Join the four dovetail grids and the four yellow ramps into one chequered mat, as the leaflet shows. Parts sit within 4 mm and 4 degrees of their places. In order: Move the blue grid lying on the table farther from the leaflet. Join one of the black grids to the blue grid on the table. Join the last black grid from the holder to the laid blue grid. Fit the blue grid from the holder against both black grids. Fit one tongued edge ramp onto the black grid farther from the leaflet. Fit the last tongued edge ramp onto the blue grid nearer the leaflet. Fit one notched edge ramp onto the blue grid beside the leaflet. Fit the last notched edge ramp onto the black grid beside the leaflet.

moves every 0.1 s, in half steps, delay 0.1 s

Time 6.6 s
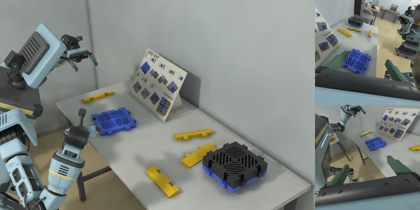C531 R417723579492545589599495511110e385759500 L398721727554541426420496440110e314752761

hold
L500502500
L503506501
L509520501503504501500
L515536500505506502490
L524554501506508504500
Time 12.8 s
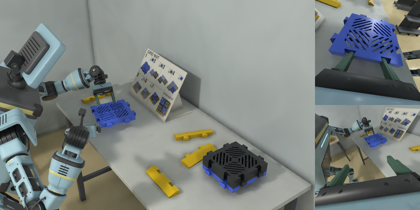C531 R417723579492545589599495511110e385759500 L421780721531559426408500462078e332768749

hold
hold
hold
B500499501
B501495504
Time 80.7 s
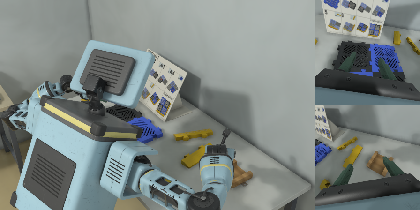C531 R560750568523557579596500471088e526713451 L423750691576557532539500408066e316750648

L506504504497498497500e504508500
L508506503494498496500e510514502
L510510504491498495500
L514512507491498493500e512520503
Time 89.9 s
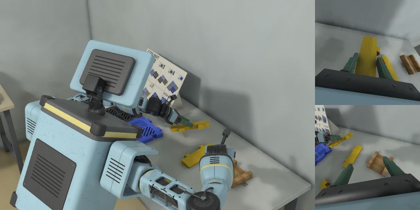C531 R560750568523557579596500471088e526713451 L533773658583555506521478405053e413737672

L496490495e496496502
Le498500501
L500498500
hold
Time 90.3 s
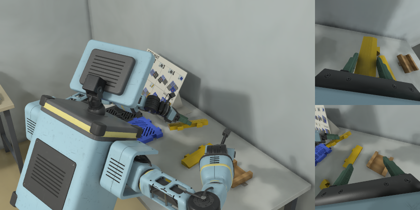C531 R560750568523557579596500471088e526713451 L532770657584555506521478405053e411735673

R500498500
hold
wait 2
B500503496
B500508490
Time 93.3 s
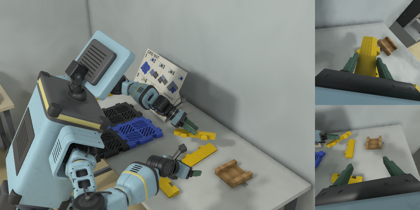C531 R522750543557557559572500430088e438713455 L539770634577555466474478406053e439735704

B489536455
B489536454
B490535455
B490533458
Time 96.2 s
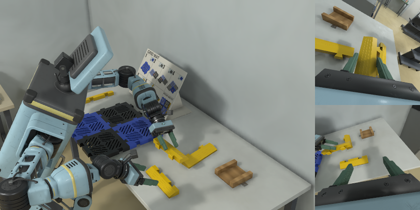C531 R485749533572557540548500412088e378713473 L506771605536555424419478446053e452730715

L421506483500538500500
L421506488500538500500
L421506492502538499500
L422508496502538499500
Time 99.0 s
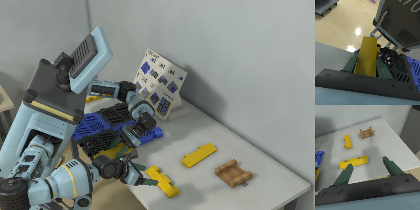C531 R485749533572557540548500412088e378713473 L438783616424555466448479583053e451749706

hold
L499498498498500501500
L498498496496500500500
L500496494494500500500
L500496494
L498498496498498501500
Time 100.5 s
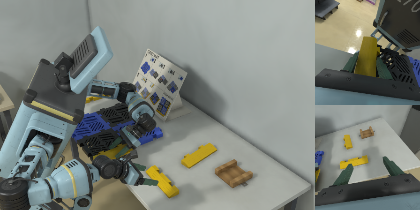C531 R485749533572557540548500412088e378713473 L438783615423553464448482583053e450750706

L500512500
L500510500
hold
hold
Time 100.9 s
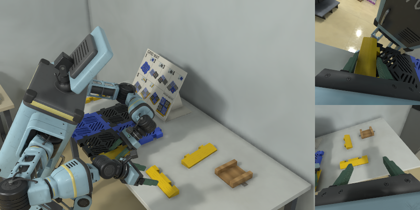C531 R485749533572557540548500412088e378713473 L438786615424553464448481583053e450751706

L500502500
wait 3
L500504500496500502500
L501508502494500502500
L501510502495500504500e497506503
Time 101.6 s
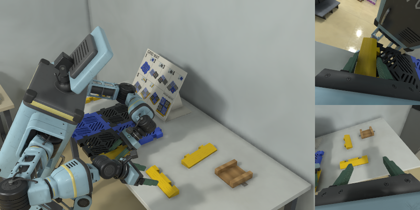C531 R485749533572557540548500412088e378713473 L438786615424553463447482583053e450752706

L501508502495500504500
L500504500
L500502500
hold
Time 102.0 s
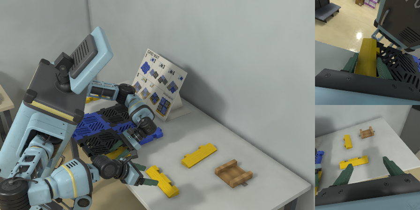C531 R485749533572557540548500412088e378713473 L438788615423550461447483583053e449753707

hold
L500502500500500500513
hold
hold
hold
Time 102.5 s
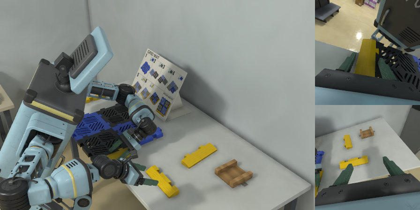C531 R485749533572557540548500412088e378713473 L438788615422550461447483583066e449754707

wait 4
R502502504 L501498502
R506504508 L505496502
R516508522501498502500 L513492505
R526514535502496504500 L520486511
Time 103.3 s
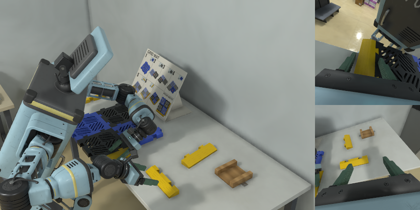C531 R485750534572557540548500412088e379714473 L438788615423550461447483583066e449753707

R537524552502496506500 L528474514501498497500
R546530567504494505492 L533462516501494497500
R552532576504494505500 L529452518504488494500
R553534580503494507488 L523444518504480490500
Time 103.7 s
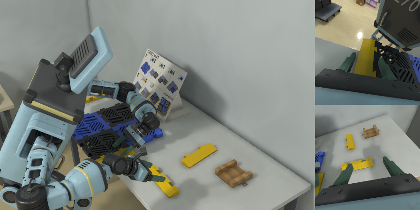C531 R493755544568559543551504414086e394722473 L443782618424551460445484582066e450750709

R554532581503494507500 L519440520507474486500
R554532581503494507495 L516442523510470487500e490444554
R555534579505492507500e593544550 L517448525510468487500
R556536581505492507500 L517454530510468487500
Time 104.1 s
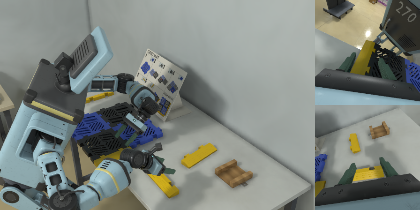C531 R504762562563562548555509417069e416735481 L448770623437560450430485570066e448740719

R556534581502494506500 L518460533510468487500
R554534581503494507497 L517462536511466489500
R553534580503494507500 L517466541511466491500
R556534581503492507500 L519466544511466491500
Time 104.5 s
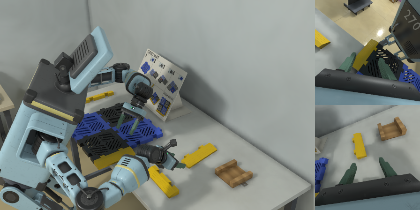C531 R516770580556563553559514420066e434744494 L452761630456569442414487550066e443730730

R556534581502492506500 L518468547509464492500
R553534580502494506500e557516578 L518470549508464492500
R552532576502494506500e552510578 L517472551507464495500
R549528570502494506500e545508576 L516474552507464497500
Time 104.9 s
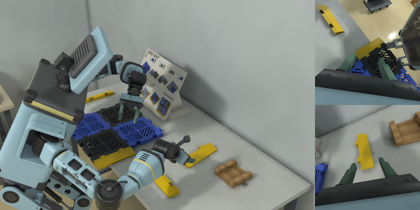C531 R528777598550565557563519424066e448749511 L456754640476576439404489524066e434723741

R541526556502496506500e534506566 L516476554507464497500
R531518541502496504500 L514476555505464496500
R517510525 L514478555501464497500
R507504512 L515480557501464497500
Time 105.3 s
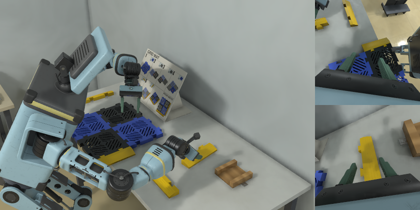C531 R537783610545566560565522427066e455750525 L459748652495579439400491497066e423719750

R503502503500500500500 L515482557498464496500
L515482557498464496500
L517484560496464495500e437494531
L517488560496462495500e433496526
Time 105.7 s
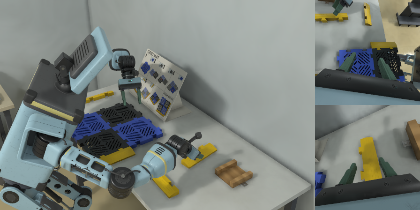C531 R538784612544567560565522427066e456751527 L462744664514579440405493470066e410718758

L518490562495462493500
L518490564493464494500
L519492566492466492500
L520496568492466491500
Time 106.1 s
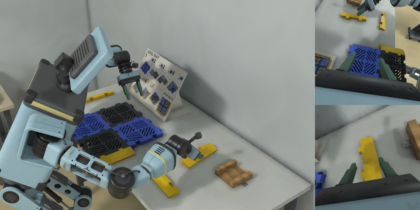C531 R538784612544566560565522427066e456751527 L466742678533575443417496445066e396718763

L519498570493466490500
L520500572493466488500
L519504577493466488500
L518508579493466488500
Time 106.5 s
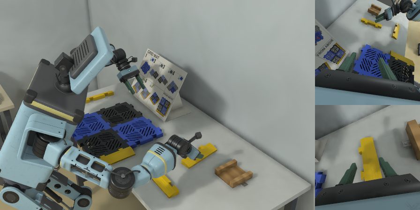C531 R538783612544566560565522427066e456751527 L470741695555568452436498424066e377721765

L516516580495466487500
L513522577495468487500
L508524566495474489500
L506524550496482491500
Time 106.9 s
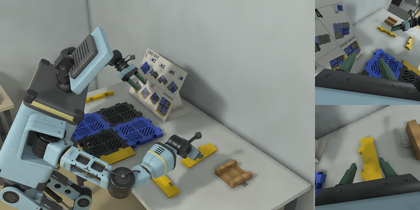C531 R538784612544566560565522427066e456751527 L473744710570562463453500411066e367722765

L504518531498488494500
L503510516
L502504506502498499500
hold
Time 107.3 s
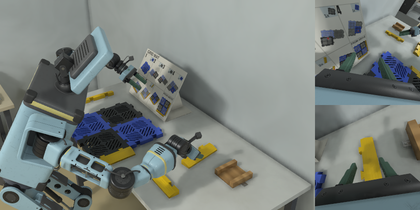C531 R538784612544566560565522427066e456751527 L474748718576558469462500407066e361722764

hold
hold
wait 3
R502500499
hold
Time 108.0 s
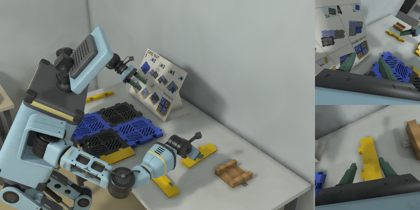C531 R538784612544567560565522427066e456751527 L474748718576558470463501407066e361722764

hold
hold
R505504502
R510508504
R517516510500502500500
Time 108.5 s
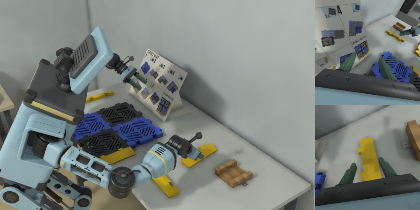C531 R539784612544566560565522428066e456751528 L474748718576558470463501407066e361722764

R521522515
R521526519500502500500
R519524518
R511518515
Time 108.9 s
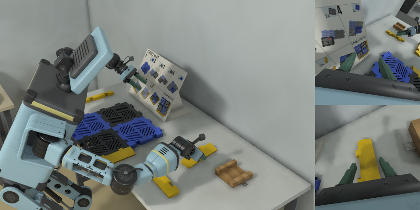C531 R543789615545566560564523427066e458752533 L474748718576558470463501407066e361722764

R507510510
hold
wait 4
R500502500
R498504501500500500494
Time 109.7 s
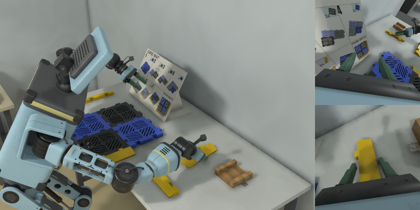C531 R544791617545566560564522427066e459753537 L474748718576558470463501407066e361722764

hold
R498502501500500500494
R500500500500500500494
R500500500500500500494
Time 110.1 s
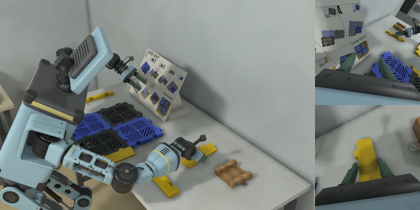C531 R544791617545566560564522427057e458753537 L474748718576558470463501407066e361722764

R500500500500500500494
hold
R500500500500500500494
hold
R500498500
R500496500
R500492500
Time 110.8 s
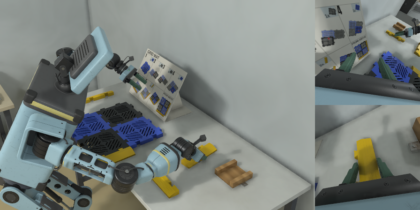C531 R544791617545566560564523427054e458753537 L474748718576558470463501407066e361722764

R500488500
R500480500
R500472500
R500460500
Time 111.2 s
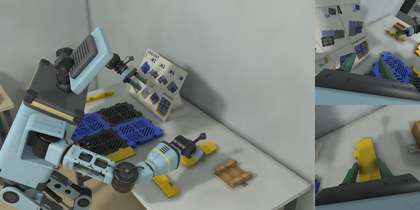C531 R544788617545566560564522427054e459752536 L474748718576558470463501407066e361722764

R500452500
R500444500
R499444498
R501450497
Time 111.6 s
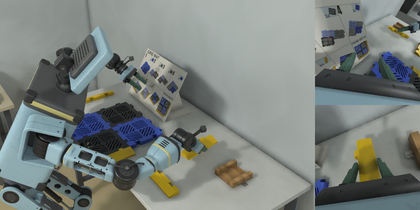C531 R544777617545566560564522426054e460748535 L474748718576558470463501407066e361722764

R500462500
R498476501
R500488500
hold
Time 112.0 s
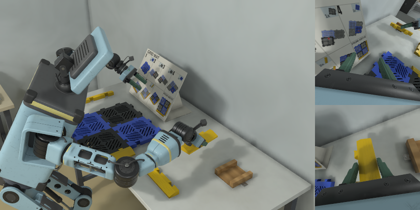C531 R544770617545566560564522426054e461744535 L474748718576558470463501407066e361722764

R501498502
hold
hold
hold
B496500500
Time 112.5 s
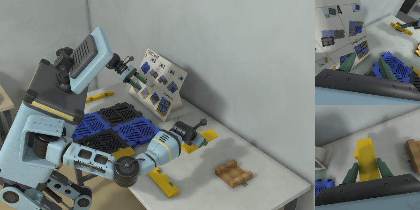C531 R544770617545566560564523426054e461743535 L474748718576558470463501407066e361722764

B484500499
L496498500 B468500498
B454500497
B448500496
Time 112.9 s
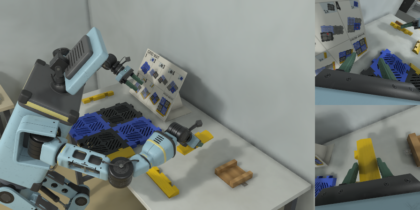C531 R536770616545567559564523426054e454743534 L466749717575558469462500407066e355722764

B450500496
B460500497
B476500498
hold
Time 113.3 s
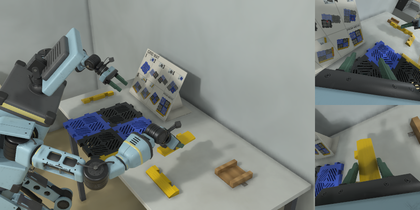C531 R514769613546566559563522426054e433744532 L446748715576557469461501408066e336722763

hold
hold
hold
hold
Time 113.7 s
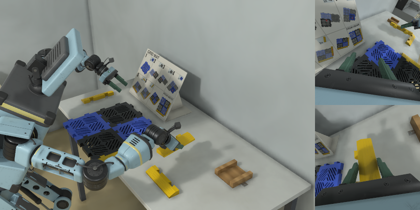C531 R515770613546566559563523426054e431743532 L447748715575558469461501408066e335722763

hold
hold
R499502503
R493502505
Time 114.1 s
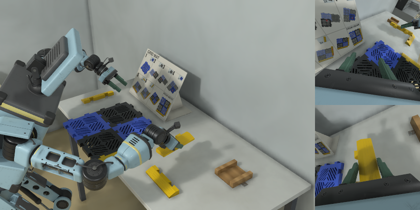C531 R515770613546566559563523426054e431743532 L446748715575558469461501408066e334722763

R486504513500502500500
R478508520
R465514535500504500500
R454520545500506500500
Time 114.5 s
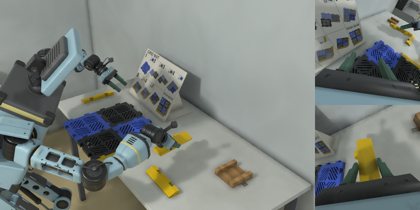C531 R511771616547566558562522425054e431744531 L446748715575558469461501408066e334722763

R444524556500508500500
R437526561500508500500
R433528563501508502500
R435528562501508502500
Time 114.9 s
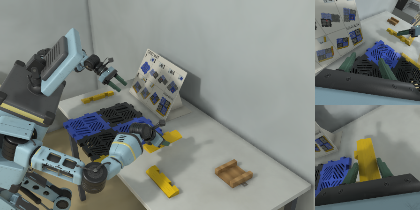C531 R499776628550566555557522421054e430748533 L446748715575558469461501408066e334722763

R440524558500506500500
R448522550500506500500
R462518538
R472512527500504500500
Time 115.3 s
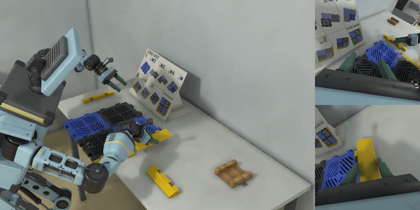C531 R486782641553567553553522418054e429756541 L446748715575558469461501408066e334722763

R485506515
R491504508
hold
R500500500
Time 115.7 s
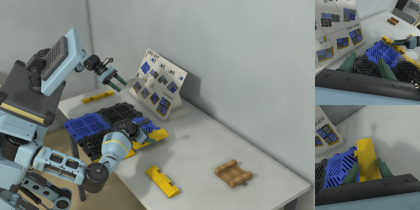C531 R483783643554567552552522418054e429757543 L446748715575558469461501408066e334722763

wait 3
R502500499
R503504501
R503508501500502500500
R503512501
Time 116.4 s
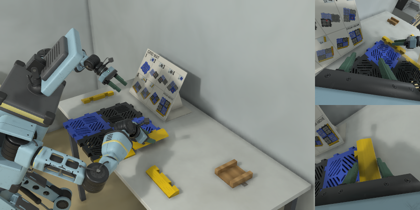C531 R484783643554567552552522418054e429757543 L446748715575558469461501408066e334722763

R501514502
R500514500
R500512500
R500512500500500500500
